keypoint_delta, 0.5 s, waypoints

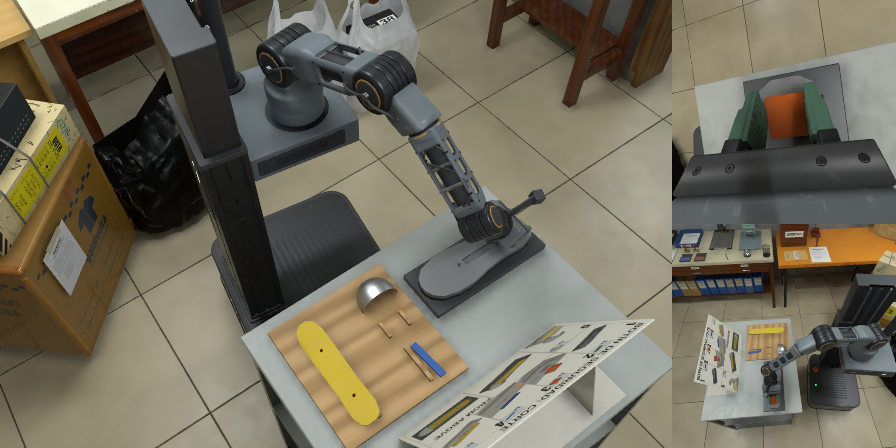R 336 1233 861, 56 70 45, 55 9 -83, 39. Base. Camera 1301, -4 81 58, 100 5 0

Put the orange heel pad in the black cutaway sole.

R501498505501515477489507494 B500500500
